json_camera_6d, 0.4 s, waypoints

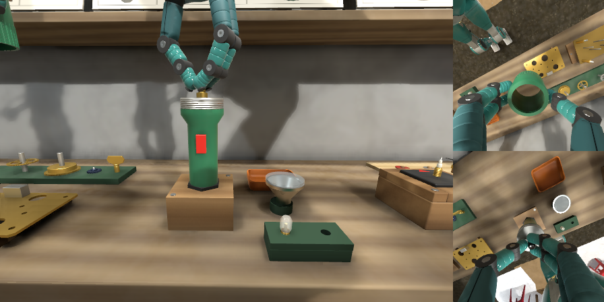R -34 -89 245, -1 97 23, 91 10 -40, 0, tips 0 -10 145, 12 5 145, -12 9 146. L -240 -141 184, 0 97 24, -85 -12 51, 51, tips 0 35 145, 12 -33 147, -12 -33 146. Base. Head 0 14. Camera 155, 0 -97 -24
{"right": {"position": [-0.034, -0.089, 0.245], "rotation": [0.411, -0.210, 0.887, 0.912, 0.105, -0.397], "gripper": 0.000, "thumb": [0.000, -0.010, 0.145], "index": [0.012, 0.005, 0.145], "middle": [-0.012, 0.009, 0.146]}, "left": {"position": [-0.240, -0.141, 0.184], "rotation": [-0.522, 0.205, -0.828, -0.853, -0.125, 0.507], "gripper": 0.051, "thumb": [0.000, 0.035, 0.145], "index": [0.012, -0.033, 0.147], "middle": [-0.012, -0.033, 0.146]}, "base": [0.000, 0.000, 0.000], "head": [-0.001, 0.244]}

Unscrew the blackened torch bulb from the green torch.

{"right": {"position": [-0.033, -0.088, 0.247], "rotation": [0.708, -0.160, 0.688, 0.706, 0.175, -0.686], "gripper": 0.020, "thumb": [0.000, -0.018, 0.146], "index": [0.012, 0.018, 0.147], "middle": [-0.012, 0.018, 0.147]}, "left": {"position": [-0.239, -0.142, 0.184], "rotation": [-0.522, 0.205, -0.828, -0.853, -0.125, 0.507], "gripper": 0.036, "thumb": [0.000, 0.012, 0.140], "index": [0.012, -0.016, 0.143], "middle": [-0.012, -0.016, 0.143]}, "base": [0.000, 0.000, 0.000], "head": [-0.001, 0.243]}
